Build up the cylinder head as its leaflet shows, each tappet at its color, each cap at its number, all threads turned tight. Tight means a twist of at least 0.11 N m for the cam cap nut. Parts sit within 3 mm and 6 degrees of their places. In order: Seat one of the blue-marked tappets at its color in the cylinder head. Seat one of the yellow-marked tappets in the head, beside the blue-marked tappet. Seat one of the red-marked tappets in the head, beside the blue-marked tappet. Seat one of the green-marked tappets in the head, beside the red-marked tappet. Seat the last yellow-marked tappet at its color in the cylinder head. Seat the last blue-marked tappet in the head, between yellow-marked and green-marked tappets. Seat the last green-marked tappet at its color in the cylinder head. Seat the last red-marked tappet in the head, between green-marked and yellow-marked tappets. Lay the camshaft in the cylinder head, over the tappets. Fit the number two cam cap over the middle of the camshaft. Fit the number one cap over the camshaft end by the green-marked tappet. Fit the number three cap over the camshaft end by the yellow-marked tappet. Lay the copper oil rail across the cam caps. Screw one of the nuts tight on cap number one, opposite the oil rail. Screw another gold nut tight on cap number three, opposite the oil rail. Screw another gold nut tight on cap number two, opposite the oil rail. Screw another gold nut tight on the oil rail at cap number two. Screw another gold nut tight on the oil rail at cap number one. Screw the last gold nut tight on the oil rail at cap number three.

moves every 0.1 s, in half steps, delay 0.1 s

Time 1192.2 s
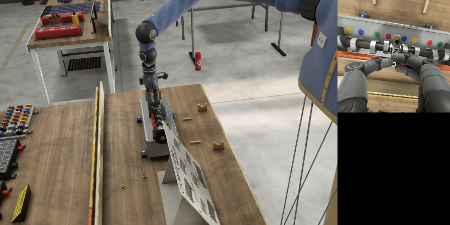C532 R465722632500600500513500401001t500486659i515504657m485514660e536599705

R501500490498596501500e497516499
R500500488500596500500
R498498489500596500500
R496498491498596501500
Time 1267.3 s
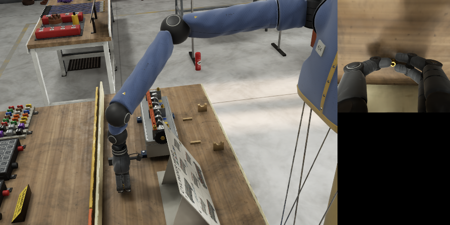C532 R436764540500600500509500400006t500484659i515512660m485512661e498621612

Rt500501498i500500499m500498498
Rt500504497i500499498m500496497
Rt500506497i500498498m500495497
Rt500506497
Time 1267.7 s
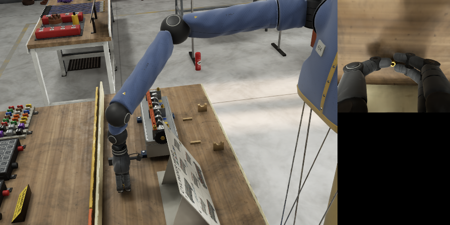C532 R436764540500600500510500400004t500484658i515508659m485512660e498621612

Rt500507497i500498499m500493497
hold
R502494499i500499500
R502476499500498500500i500499500m500492496
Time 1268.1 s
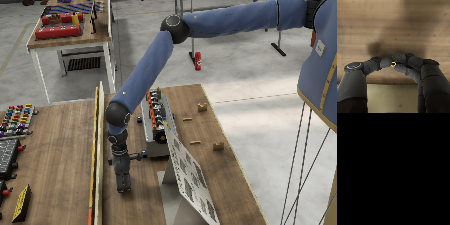C532 R436764540500600500510500400002t500485659i515506658m485513661e498621612

R503450501500492500500
R503422505500480500500
R504402509500468500500
R506394520500460500500e501420523
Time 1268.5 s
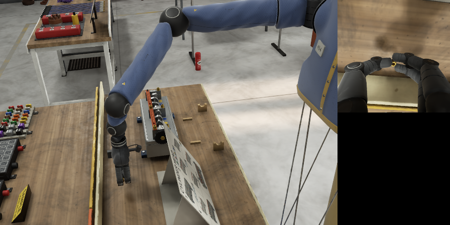C532 R436752541499600500520500402001t500485659i515505658m485513661e497615616

R508396531502452499500e504414528
R508402545502446499500e510416537
R511412557501442497500e513426546
R509416573501440497500e517428558
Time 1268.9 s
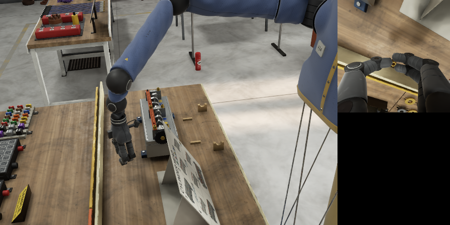C532 R438731549499600500554501416001t500485659i515505658m485513661e499595624

R513430582501436497500e518454572
R516444590502432499500e521468577
R514454594502430499500e524478580
R514462598502426499500e528486582
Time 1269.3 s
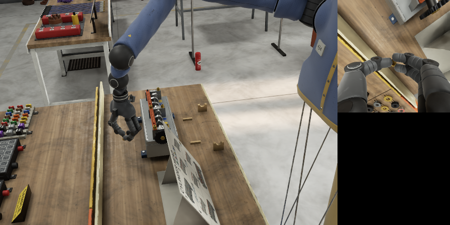C532 R440717568499600500588501452001t500485659i515505658m485513661e504582641

R516472602502426499500
R517480603502424499500
R517484603502424499500
R517492603502424499500e532472556
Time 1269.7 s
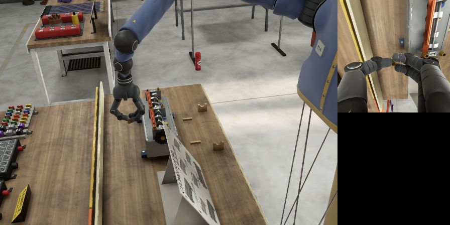C532 R443712590499600499600501507001t500485659i515505658m485513661e511576660

R516494604502424499500
R517496606502424499500
R517498606502424499500
R517496606502426499500e538510569
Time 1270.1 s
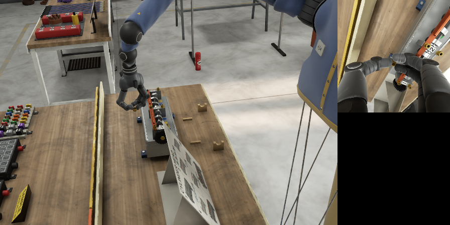C532 R446711614500600500580500560001t500485659i515505658m485513661e519570673

R517496603502430499500e540540584
R517500606502432499500t500505497m500491495e545558590
R516502604501434502500e546562585
R517504603502438499500e549564578
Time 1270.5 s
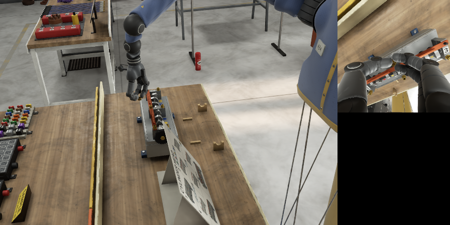C532 R449711637500600499539500592001t500485659i515505658m485513661e529575691

R518502605502442499500e549562571
R517504603502446499500e545542559
R516504602503450501500e541518545
R514510591503460501500e532510531
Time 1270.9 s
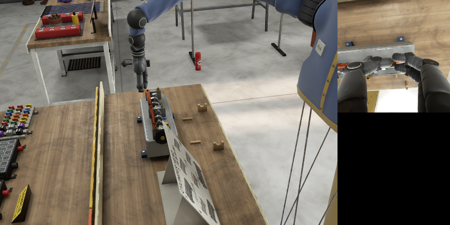C532 R452713660500600499497501600001t500485659i515505658m485513661e541586708

R514516577500470500500e524510525
R507522548500480500500e510512512
R504528524503490501500
R503520505503496501500
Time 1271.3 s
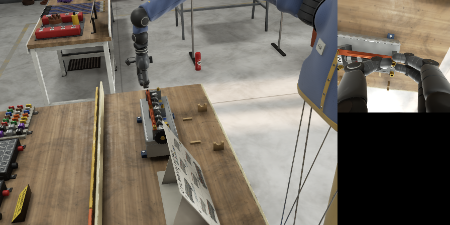C532 R454718675500600499477501597001t500485659i515505658m485513661e547588714

hold
hold
R504496499500500500500
R504496499
